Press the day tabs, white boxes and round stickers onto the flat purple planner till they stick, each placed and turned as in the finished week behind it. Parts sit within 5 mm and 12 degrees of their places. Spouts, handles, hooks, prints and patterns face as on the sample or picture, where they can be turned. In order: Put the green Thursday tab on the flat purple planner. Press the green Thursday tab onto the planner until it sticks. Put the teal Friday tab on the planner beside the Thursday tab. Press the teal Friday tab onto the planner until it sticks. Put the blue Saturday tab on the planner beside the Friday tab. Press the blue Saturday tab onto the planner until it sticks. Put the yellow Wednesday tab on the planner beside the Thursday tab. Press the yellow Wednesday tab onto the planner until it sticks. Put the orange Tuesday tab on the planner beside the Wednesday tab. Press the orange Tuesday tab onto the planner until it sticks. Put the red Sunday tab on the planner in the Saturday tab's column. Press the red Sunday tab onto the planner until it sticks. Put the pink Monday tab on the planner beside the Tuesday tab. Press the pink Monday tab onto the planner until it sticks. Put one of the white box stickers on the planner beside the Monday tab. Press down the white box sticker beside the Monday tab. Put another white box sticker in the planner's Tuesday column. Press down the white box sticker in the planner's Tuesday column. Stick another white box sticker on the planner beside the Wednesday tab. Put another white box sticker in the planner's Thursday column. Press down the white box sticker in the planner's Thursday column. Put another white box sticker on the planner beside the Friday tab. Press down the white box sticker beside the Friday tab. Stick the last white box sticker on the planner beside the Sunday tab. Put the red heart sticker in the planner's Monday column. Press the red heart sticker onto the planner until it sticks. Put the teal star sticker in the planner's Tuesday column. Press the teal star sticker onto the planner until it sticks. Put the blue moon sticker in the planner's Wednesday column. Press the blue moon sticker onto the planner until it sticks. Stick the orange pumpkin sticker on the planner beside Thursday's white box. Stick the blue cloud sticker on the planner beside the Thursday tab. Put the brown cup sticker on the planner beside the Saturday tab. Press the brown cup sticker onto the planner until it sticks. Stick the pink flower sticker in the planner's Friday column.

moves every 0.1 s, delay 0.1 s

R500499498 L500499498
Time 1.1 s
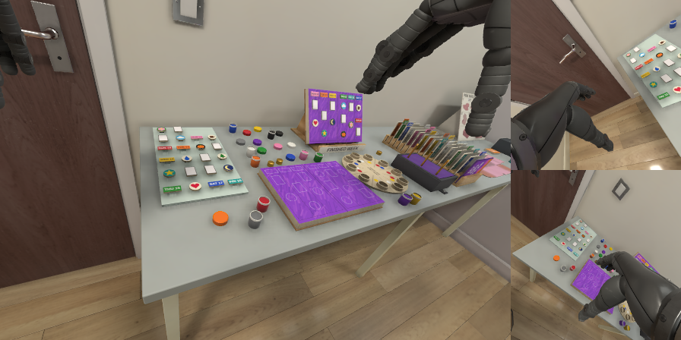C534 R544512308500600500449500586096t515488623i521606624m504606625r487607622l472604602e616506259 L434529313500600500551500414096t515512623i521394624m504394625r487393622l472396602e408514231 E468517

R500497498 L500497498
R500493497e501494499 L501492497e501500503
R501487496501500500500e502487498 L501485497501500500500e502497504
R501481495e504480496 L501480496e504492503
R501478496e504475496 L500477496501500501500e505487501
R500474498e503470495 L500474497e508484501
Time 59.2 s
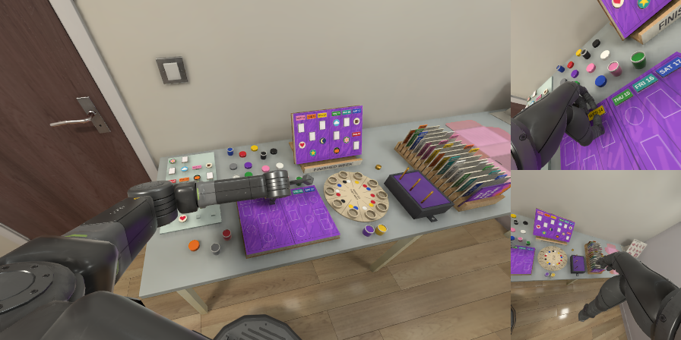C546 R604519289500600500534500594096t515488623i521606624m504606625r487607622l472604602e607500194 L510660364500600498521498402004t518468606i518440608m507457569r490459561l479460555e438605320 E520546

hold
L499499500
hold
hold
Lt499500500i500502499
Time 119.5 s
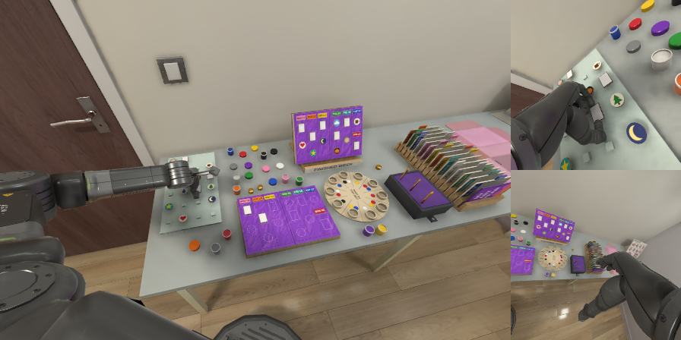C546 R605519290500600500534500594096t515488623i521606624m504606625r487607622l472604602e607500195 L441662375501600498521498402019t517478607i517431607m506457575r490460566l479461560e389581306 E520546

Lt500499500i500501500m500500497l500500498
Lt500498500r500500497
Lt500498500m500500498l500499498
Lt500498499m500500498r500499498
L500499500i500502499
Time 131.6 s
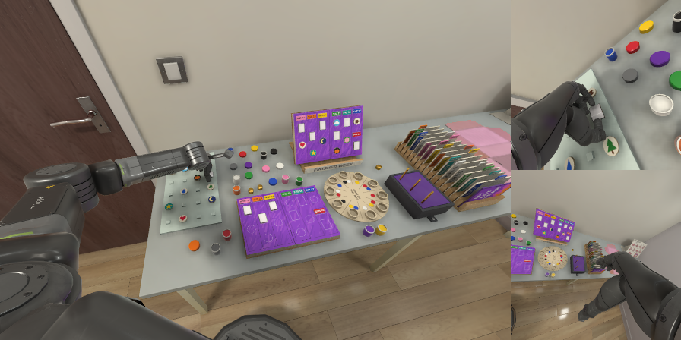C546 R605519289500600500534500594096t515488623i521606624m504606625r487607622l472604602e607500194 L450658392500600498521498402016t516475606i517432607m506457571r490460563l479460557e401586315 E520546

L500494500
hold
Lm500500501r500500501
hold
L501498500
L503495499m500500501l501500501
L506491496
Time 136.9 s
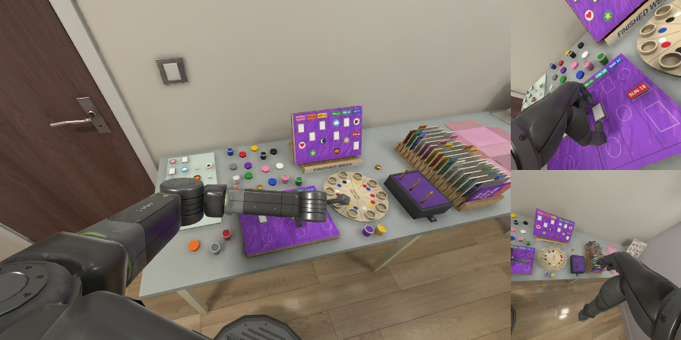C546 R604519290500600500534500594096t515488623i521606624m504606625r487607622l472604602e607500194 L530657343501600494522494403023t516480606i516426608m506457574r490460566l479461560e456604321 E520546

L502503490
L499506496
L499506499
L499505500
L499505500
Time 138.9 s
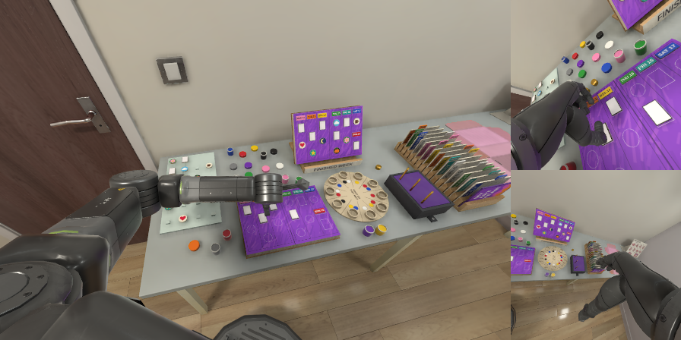C546 R605519289500600500534500594096t515488623i521606624m504606625r487607622l472604602e607500194 L501654353502600493521493403023t516480606i516426607m506457574r490460566l479461560e427598322 E520546

L448499526501500500500e459484490
L448500526e461484489
L448500526e464484488
L449499525501500501500e467484487
L448499525e469484486
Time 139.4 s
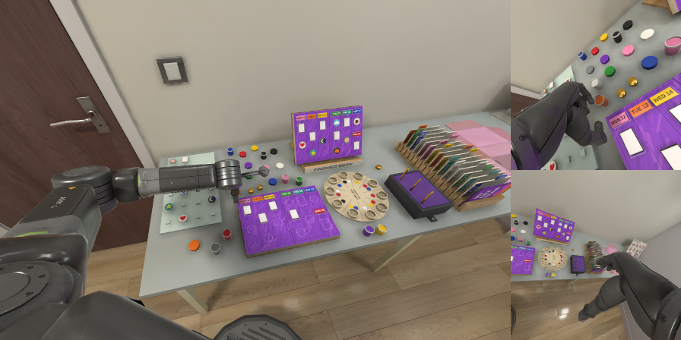C546 R605519289500600500534500594096t515488623i521606624m504606625r487607622l472604602e607500194 L473654367501600494521494402023t516480606i516426607m506457574r490460566l479461560e404588316 E520546

L449499525501500500500e473484486
L449500525501500500500e475485486
L449499526e478485487
L448499526501500500500e481487488
L449498526502500500500e484488489
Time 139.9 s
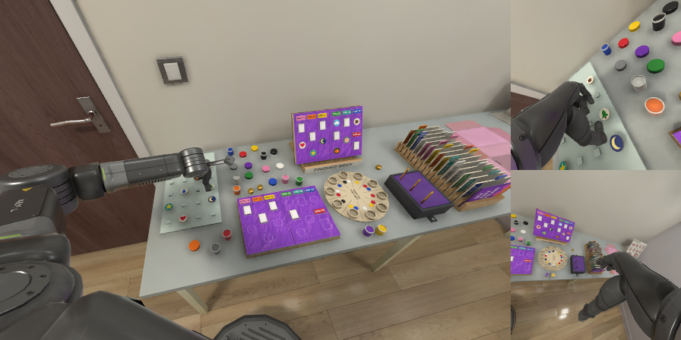C546 R605519289500600500534500594096t515488623i521606624m504606625r487607622l472604602e607500194 L448654380501600495521495402023t516480606i516426607m506457574r490460566l479461560e392581310 E520546

L449499525e487490491
L449500525e491491494
L449500525
L452501524501500500500
L455504522
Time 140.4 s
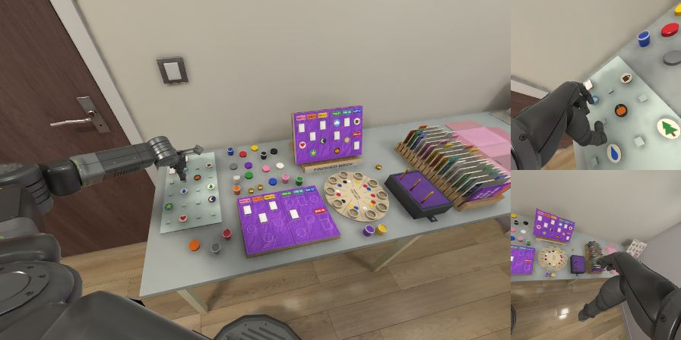C546 R605519290500600500534500594096t515488623i521606624m504606625r487607622l472604602e608500194 L425654391501600497521497402023t516480606i516426607m506457574r490460566l479461560e388577307 E520546

L466510517501500501500
L478516511
L490517505
L497513502
L501507500
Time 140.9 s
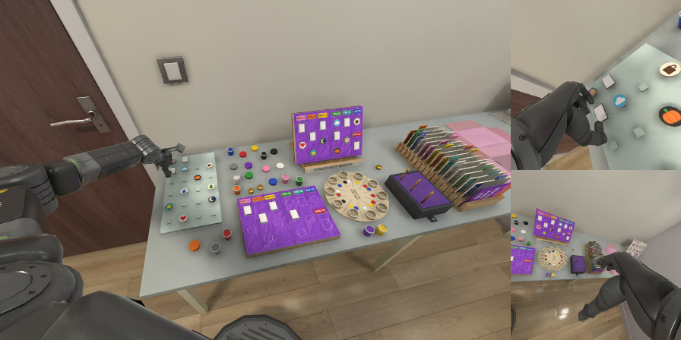C546 R605519289500600500534500594096t515488623i521606624m504606625r487607622l472604602e608500194 L409660399500600498521498402023t516480606i516426607m506457574r490460566l479461560e390580308 E520546

L501503500
hold
L501500500
hold
hold
hold
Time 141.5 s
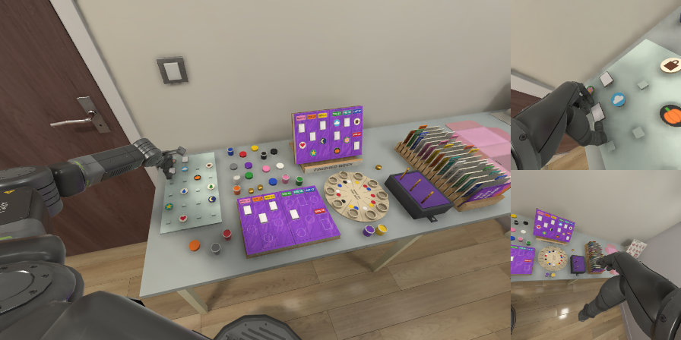C546 R605519290500600500534500594096t515488623i521606624m504606625r487607622l472604602e608500194 L409662399500600498521498402023t516480606i516426607m506457574r490460566l479461560e390581308 E520546

hold
hold
L502498499
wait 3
Lt500496500i500504500
hold
L501499500
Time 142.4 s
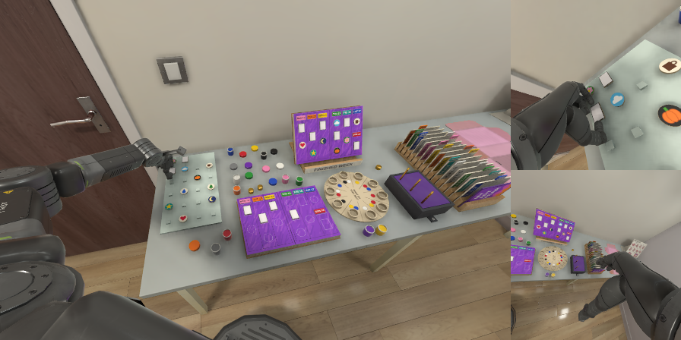C546 R605519290500600500534500594096t515488623i521606624m504606625r487607622l472604602e608500194 L410662399500600498521498402019t516478606i517429607m506457574r490460566l479461560e390581308 E520546

Lt501500500i500501500
Lt500500499m500500499r500500498l500500499
Lt500499500i500501500m500500498l500500498
Lr500500497
Lm500500498l500499498
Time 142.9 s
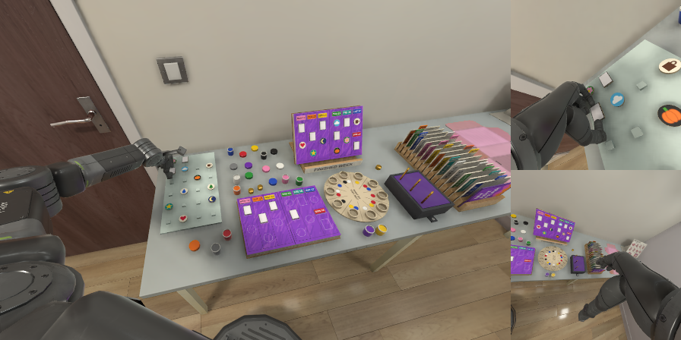C546 R605519290500600500534500594096t515488623i521606624m504606625r487607622l472604602e608500194 L410662399500600498521498402018t517477606i517430607m506457572r490460564l479461558e390581308 E520546

Lt500498500i500501500
hold
L500498500m500500499
L500497500i500502499
L500495500
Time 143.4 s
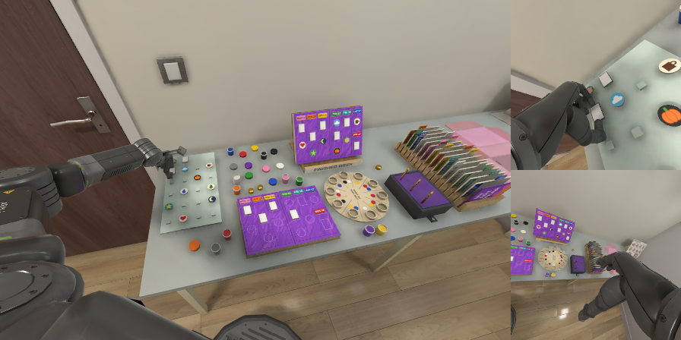C546 R605519290500600500534500594096t515488623i521606624m504606625r487607622l472604602e608500194 L410661399500600498521498402018t517477607i517430608m506457570r490460563l478460557e390580308 E520546

L500493500
L501491500
L501489500t500498499i500501500
L501490500t501500500i500499501m500500504r500500502l501501503
L500493500t500501500
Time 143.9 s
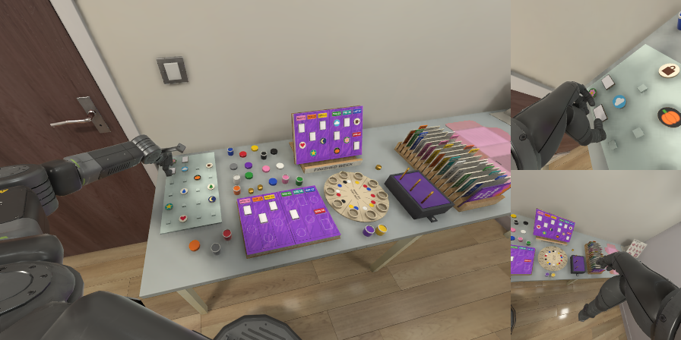C546 R605519290500600500534500594096t515488623i521606624m504606625r487607622l472604602e608500194 L410657399500600498521498402015t517475606i517432607m506457571r490460563l478460557e389579307 E520546

Lt500501500r500500502
Li500499500r500500502l500500501
Lr500500501
Lt500502500i500497500
Lt499504500i499495500
Li499496500
hold
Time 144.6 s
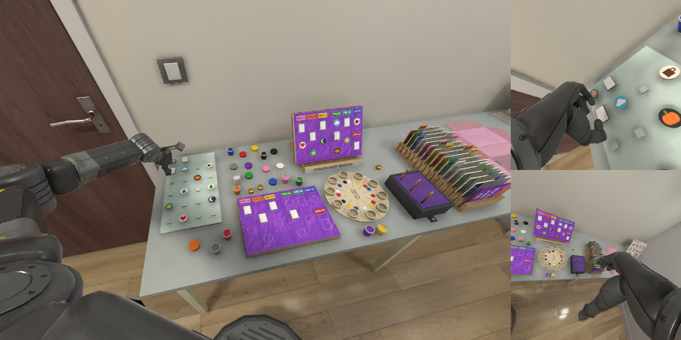C546 R605519290500600500534500594096t515488623i521606624m504606625r487607622l472604602e608500194 L410657399500600498521498402021t517478606i517427608m506457574r490460566l479461560e389578307 E520546

hold
hold
L501500500
L501504500
L501508499
L500510499
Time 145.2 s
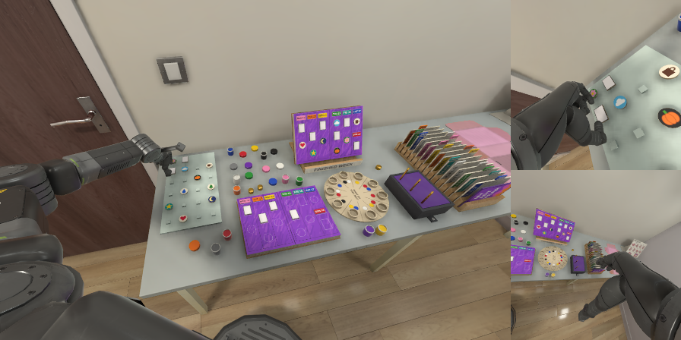C546 R605519290500600500534500594096t515488623i521606624m504606625r487607622l472604602e608500194 L410659399500600498521498402023t516480606i516426608m506457574r490460566l479461560e389579307 E520546

L500509500
L500506500
L501503500
hold
hold
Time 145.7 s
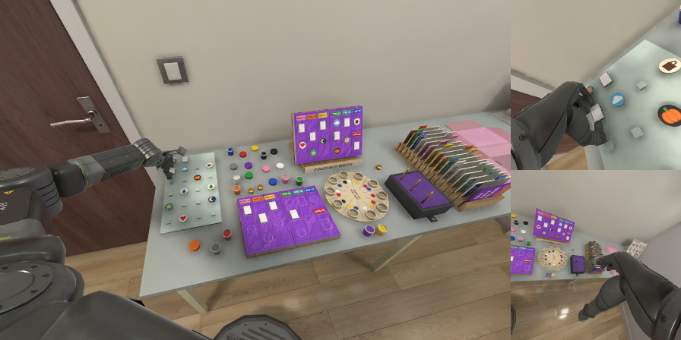C546 R605519290500600500534500594096t515488623i521606624m504606625r487607622l472604602e608500194 L410662399500600498521498402023t516480606i516426608m506457574r490460566l479461560e390581308 E520546

hold
Lt501497500i501502500
Lt500498500i500502499m500500499r500500499l500500499
Li500502500m500499500r499500500l501500500
Li500501500r499500500
Li500501500m500500499r500500499l500500499
Lt501499500m500500501r500500501l499500500
Li500502500m500500499r500500499l500500499
Lm500500501r500500501l501500501
Lt500499500m500500499r500500499l501500500
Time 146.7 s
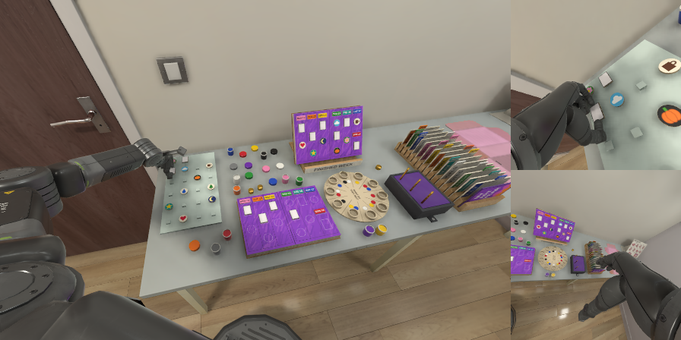C546 R605519290500600500534500594096t515488623i521606624m504606625r487607622l472604602e608500194 L410662399500600498521498402019t517477606i517429607m506456574r490460565l478461559e390581308 E520546

Lm500500498l501500499
Lt500498500i500501500r500499498l500500498
Lm500500498r500499498
Lm500500498l500499498
Lt500498499i500502499r500500499
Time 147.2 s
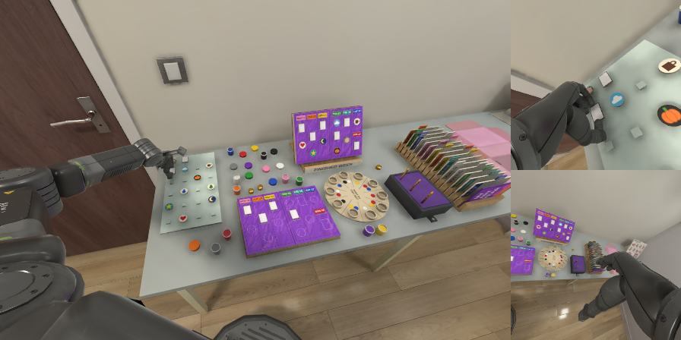C546 R605519290500600500534500594096t515488623i521606624m504606625r487607622l472604602e608500194 L410662399500600498521498402018t517477607i517430608m506456572r490459564l479461558e390581308 E520546

L500498500r500500499
L500497500
L501495500
L501493500t500499500
L501490500
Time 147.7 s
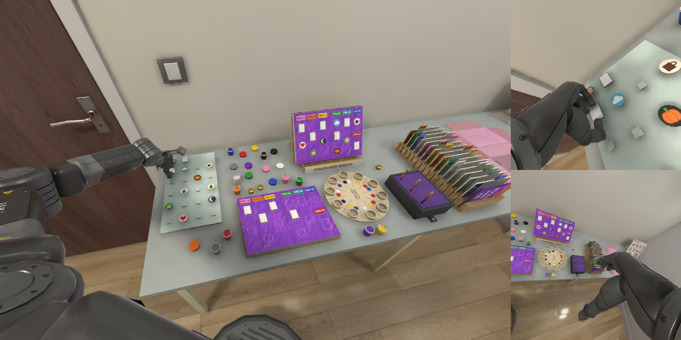C546 R605519290500600500534500594096t515488623i521606624m504606625r487607622l472604602e608500194 L410661399500600498521498402016t517475606i517432607m506456570r490459563l479460557e390580308 E520546

L500488500
L501489500
Lm500500501r500500501l500501501
hold
hold
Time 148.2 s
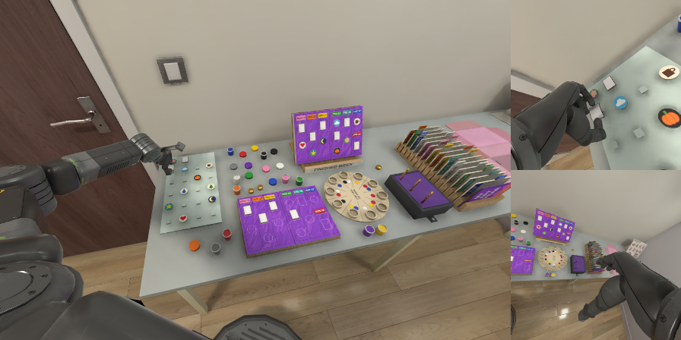C546 R605519290500600500534500594096t515488623i521606624m504606625r487607622l472604602e608500194 L410657399500600498521498402015t517474606i517432607m506456571r490459563l478461557e389579307 E520546

L503495499m500500501r500500501
L508490497l501500501
L521489493m500500501
L535492489m500500501e501497502
L548496486e505500505
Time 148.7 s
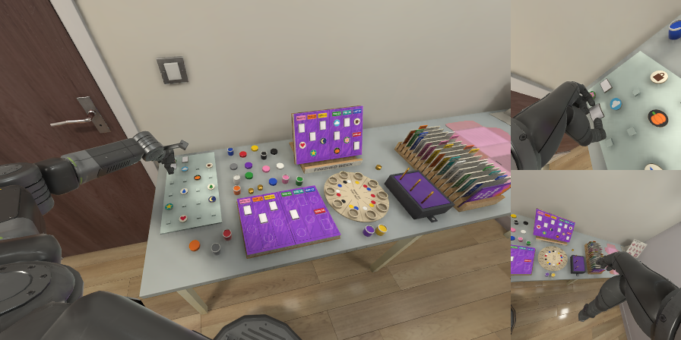C546 R605519290500600500534500594096t515488623i521606624m504606625r487607622l472604602e608500194 L417654396500600498521498402015t517474606i517432607m506456572r490459564l479461558e389578307 E520546

L554498484
L558500483r500500501
L558500483
L558500482
L557499482
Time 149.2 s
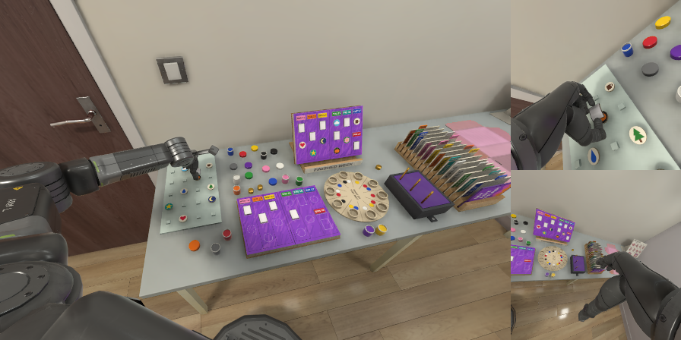C546 R605519289500600500534500594096t515488623i521606624m504606625r487607622l472604602e607500194 L442654389500600498521498402015t517474606i517432607m506456573r490459565l479461558e393581311 E520546

L557499483e525512515
L557499483e529512516
L557500483e532513516
L558500483e535514515
L557499483e538514514
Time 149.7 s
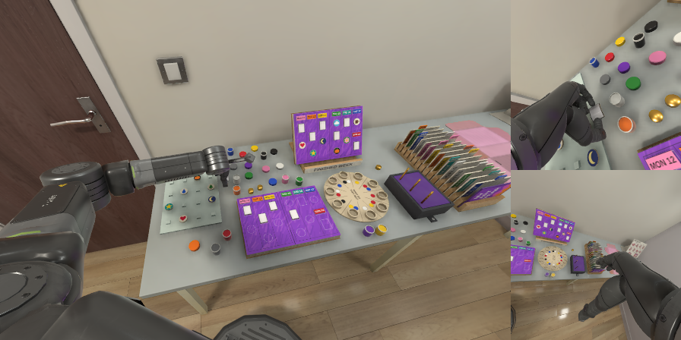C546 R605519290500600500534500594096t515488623i521606624m504606625r487607622l472604602e607500194 L473654380500600498521498402015t517474606i517432607m506456573r490459565l479461558e409589319 E520546

L557499482e541513513
L556500482e543513511
L557500483e545512510
L557499483e548511508
L556499483e549509505
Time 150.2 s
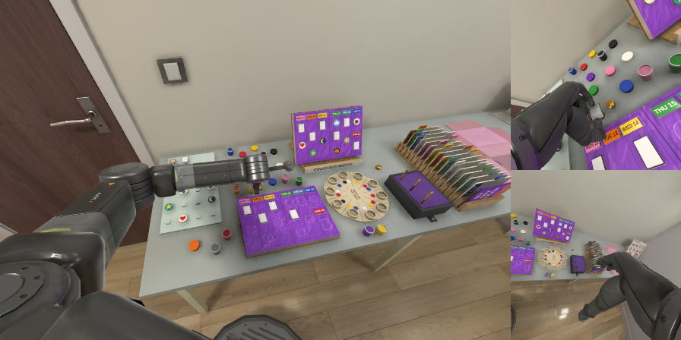C546 R605519289500600500534500594096t515488623i521606624m504606625r487607622l472604602e607500194 L502653371500600498521498402015t517474606i517432607m506456573r490459565l479461558e431595325 E520546

L556499482e551507502
L556500483e552506500
L554500483e551505497
L551501484e549503495
L541504487e541502493
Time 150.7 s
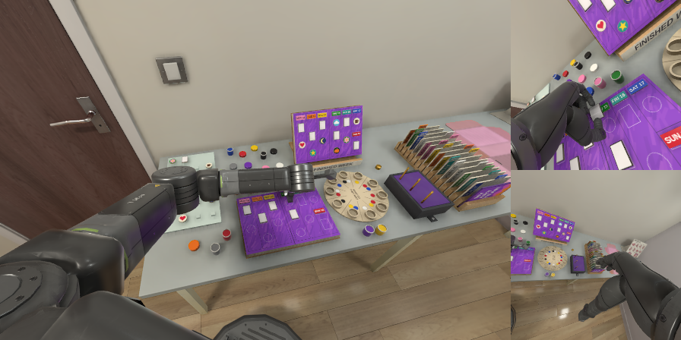C546 R604519289500600500534500594096t515488623i521606624m504606625r487607622l472604602e607500194 L529654363500600498521498402015t517474606i517432607m506456573r490459565l479461558e456598325 E520546

L531509490
L516512495
L506512497
L500508500
L499503500
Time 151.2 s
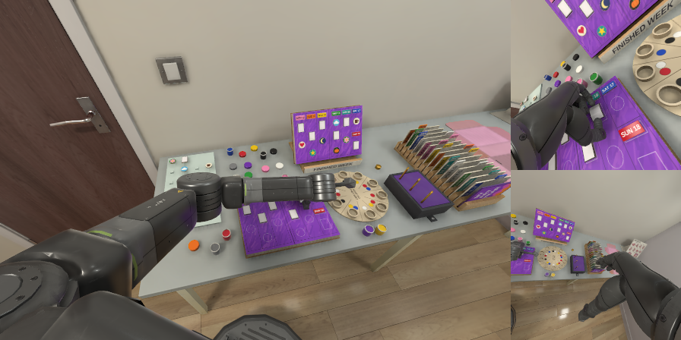C546 R604519290500600500534500594096t515488623i521606624m504606625r487607622l472604602e607500195 L538659360500600498521498402015t517474606i517432607m506456573r490459565l479461558e465600321 E520546

hold
L499500500
hold
hold
hold
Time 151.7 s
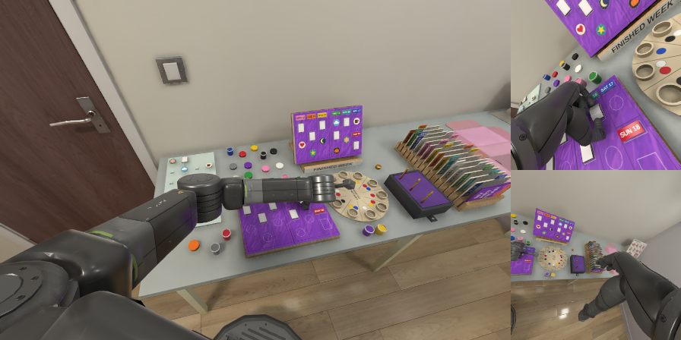C546 R604519290500600500534500594096t515488623i521606624m504606625r487607622l472604602e607500195 L538659360500600498521498402015t517474606i517432607m506456573r490459565l479461558e465600321 E520546

hold
hold
L498499500
hold
L498499500
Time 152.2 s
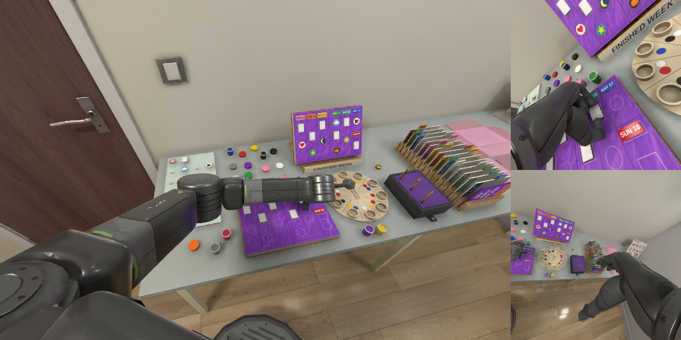C546 R604519290500600500534500594096t515488623i521606624m504606625r487607622l472604602e607500195 L538659360500600498521498402015t517474606i517432607m506456573r490459565l479461558e465600321 E520546

hold
hold
L499500500t500501500i500499500m500500501
Lt500503501i500497501l500500501
L499500499t499505501i499495501m500500501r500500501
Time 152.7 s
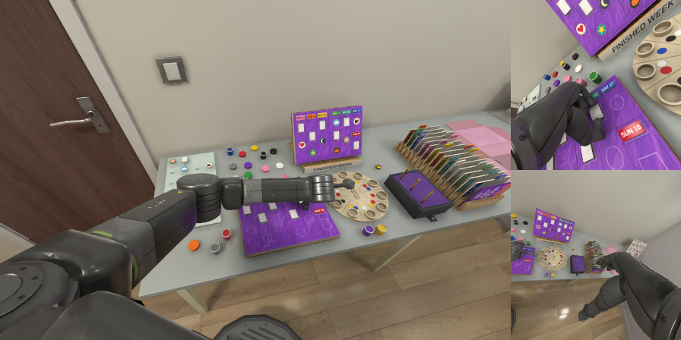C546 R604519290500600500534500594096t515488623i521606624m504606625r487607622l472604602e607500195 L538660360500600498521498402017t517475606i517431607m506456573r490459565l479461559e465600321 E520546

L499500499t499505500i499495500m500500501
hold
L499499500
L499498501
L499497501i500498501
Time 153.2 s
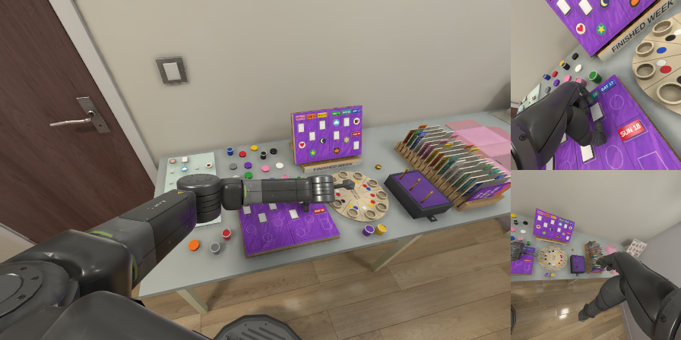C546 R604519290500600500534500594096t515488623i521606624m504606625r487607622l472604602e607500195 L538660360500600498521498402024t516480606i516426607m506456574r490459566l479461559e465600321 E520546

L499494500499499499500i500499501
L499491497498499499500
L502491488496500499500
L504495480495500499500
L504500482496500499500i500501499
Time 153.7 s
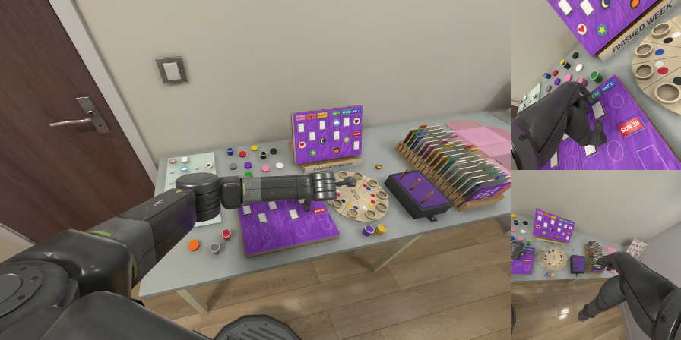C546 R604519290500600500534500594096t515488623i521606624m504606625r487607622l472604602e607500194 L539657356501600493521493403024t516480606i516425608m506456574r490459566l479461559e465600321 E520546

L502503489
L500506496i500501500
L499506499
L499505500
L499504500
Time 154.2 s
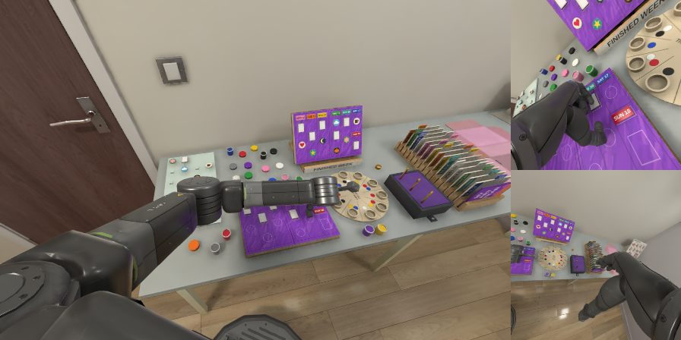C546 R604519290500600500534500594096t515488623i521606624m504606625r487607622l472604602e607500195 L539659353502600492522492403024t516480606i517427607m506456574r490459566l479461559e465601321 E520546

hold
Li500498501
hold
hold
L499497500i499498502
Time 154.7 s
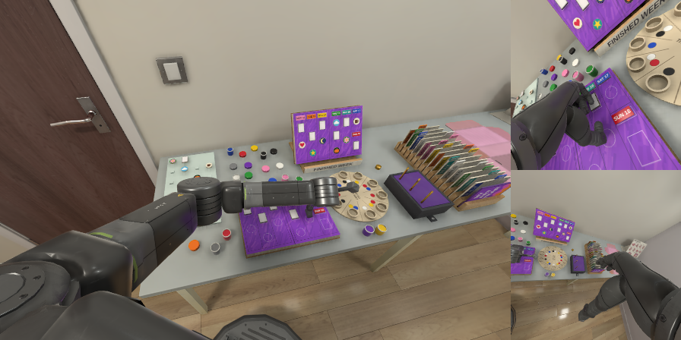C546 R604519290500600500534500594096t515488623i521606624m504606625r487607622l472604602e607500195 L539659354502600493522492403024t516480606i517427606m506456574r490459566l479461559e465602321 E520546

L496491501e497494505
L486486507e486491509
L473484514
L459489520i500501499
L451494525
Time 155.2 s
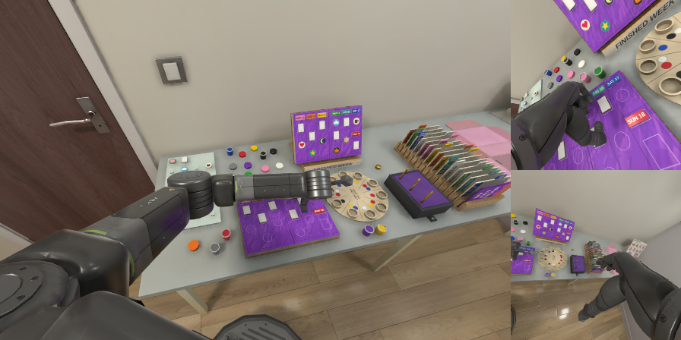C546 R604519290500600500534500594096t515488623i521606624m504606625r487607622l472604602e606500195 L530654358502600492521492403024t516480606i516425608m506456574r490459566l479461559e456599324 E520546

L448498526501500500500
L449499526e456492504
L449499526e457490502
L448499527e458490500
L449499526501500500500e460491497
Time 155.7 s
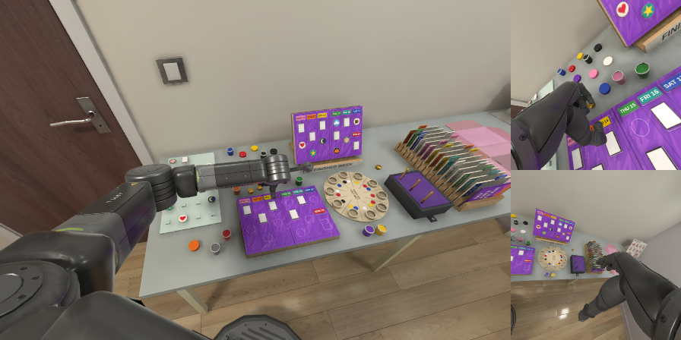C546 R605519290500600500534500594096t515488623i521606624m504606625r487607622l472604602e607500194 L505654371502600493521493403024t516480606i516426607m506456574r490459566l479461559e434596325 E520546

L448500526e462491496
L448499526501500501500e464490495
L448500527501500501500e466490493
L449499527e469489493
L449499527501500500500e471489492
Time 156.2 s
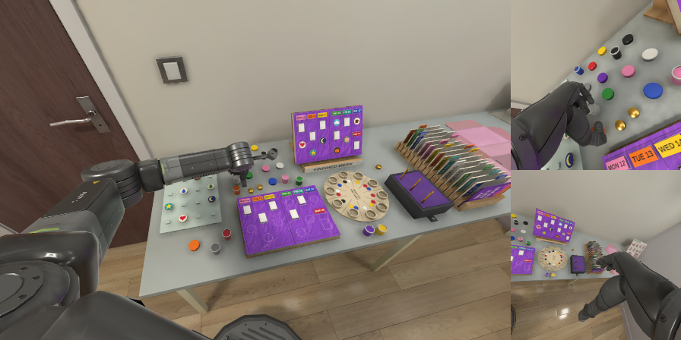C546 R604519289500600500534500594096t515488623i521606624m504606625r487607622l472604602e607500194 L480653384501600494521494402024t516480606i516426607m506456574r490459566l479461559e417590322 E520546

L449499526501500500500e474490492
L449499526e478491492
L448500526501500500500e480491492
L449499526e483492493
L449499526502500500500e486492495
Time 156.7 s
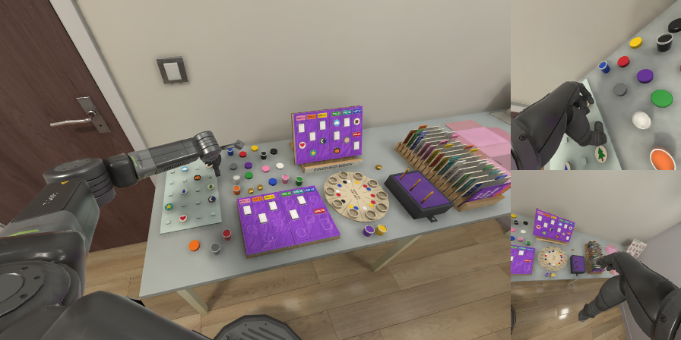C546 R605519290500600500534500594096t515488623i521606624m504606625r487607622l472604602e607500194 L454654398501600495521495402024t516480606i516426607m506456574r490459566l479461559e406586319 E520546

L449499526
L450499526
L450499526501500501500
L452500525
L456504523
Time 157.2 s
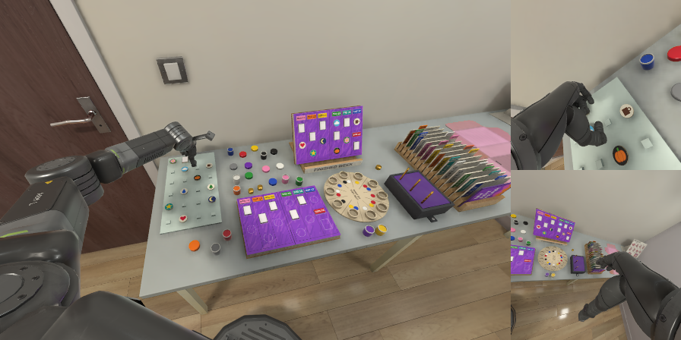C546 R605519290500600500534500594096t515488623i521606624m504606625r487607622l472604602e608500194 L429654411500600497521497402024t516480606i516426607m506456574r490459566l479461559e404584318 E520546

L467511517501500500500
L477516512
L490516505
L497513502
L501508499
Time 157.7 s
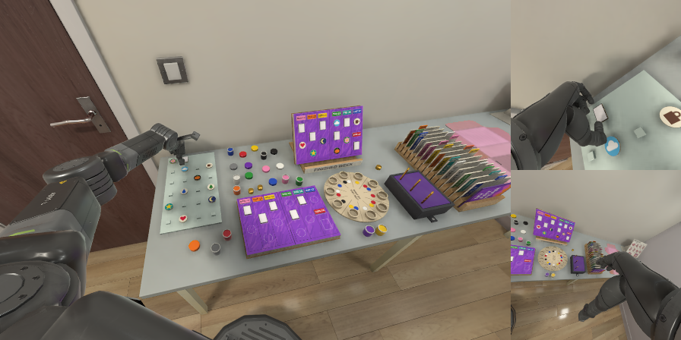C546 R605519290500600500534500594096t515488623i521606624m504606625r487607622l472604602e608500194 L419661416500600497521497402024t516480606i516426607m506456574r490459566l479461559e409587320 E520546

L501504499
hold
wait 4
L501498500
hold
hold
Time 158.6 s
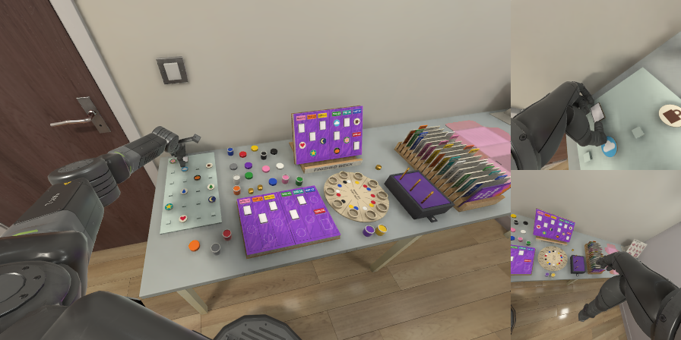C546 R605519290500600500534500594096t515488623i521606624m504606625r487607622l472604602e607500194 L419662416500600498521498402024t516480606i516426607m506456574r490459566l479461559e410587320 E520546

hold
Lt500498500i500503500
Lt501496500i501505500
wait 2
Lt500499500
Lm500500498r500500498l500500499
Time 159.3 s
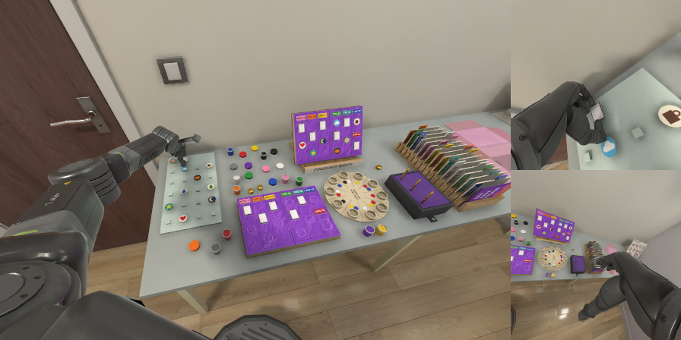C546 R605519290500600500534500594096t515488623i521606624m504606625r487607622l472604602e607500194 L419662416500600498521498402018t517477606i517431607m506456574r490459566l479461559e410587320 E520546

Li500501500m500500497l500500498
Lt500499500r500500497
Li500502500m500500498l500499498
hold
Lt500499500
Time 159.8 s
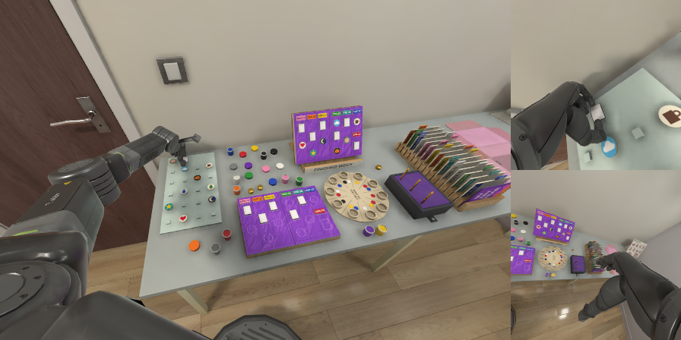C546 R605519290500600500534500594096t515488623i521606624m504606625r487607622l472604602e607500194 L419662416500600498521498402017t517476606i517431608m506456571r490459563l478461557e410587320 E520546

L501497499i500501500l501500500
L501496499
L500494499
L500492500i500501500m500500501r500500501l500500501
L500489500
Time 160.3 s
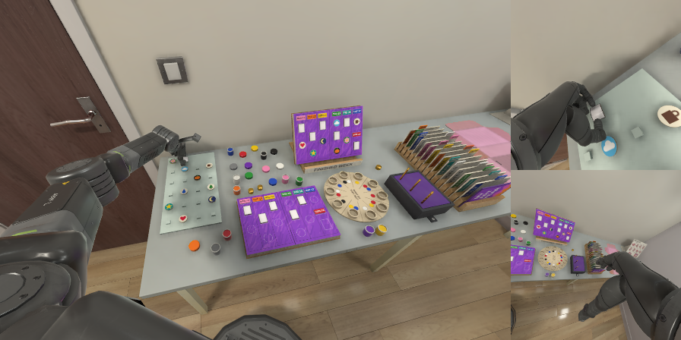C546 R605519290500600500534500594096t515488623i521606624m504606625r487607622l472604602e607500194 L419661416500600498521498402016t516476606i517433608m506456571r490459563l479460557e408587320 E520546

L500488500
L500491499m500500501r500500501
hold
Lm500500501
Ll500501501
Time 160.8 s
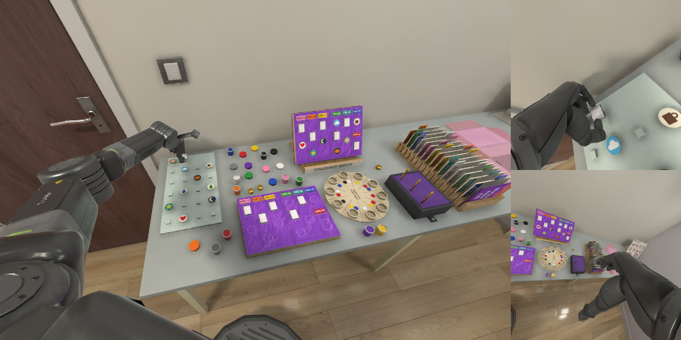C546 R605519290500600500534500594096t515488623i521606624m504606625r487607622l472604602e607500194 L419657416500600498521498402016t516476606i517433608m506456572r490459564l478460558e407585319 E520546

hold
L502497499
L504492497
L512489493e491492498
L524490485
L538494478
L546497472
